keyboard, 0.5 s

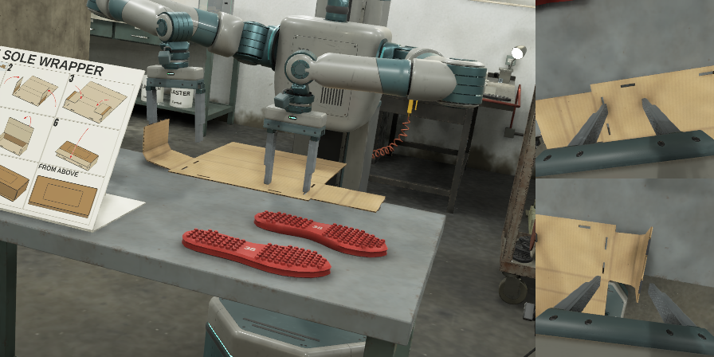R -179 404 1703, 10 99 -3, -95 10 31, 110. L 96 443 1536, 0 100 0, -95 0 32, 80. Base. Camera 1278, 3 27 96, 99 -12 0

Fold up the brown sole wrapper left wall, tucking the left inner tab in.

R> d6 f11 s1 k3 l8 L> f5
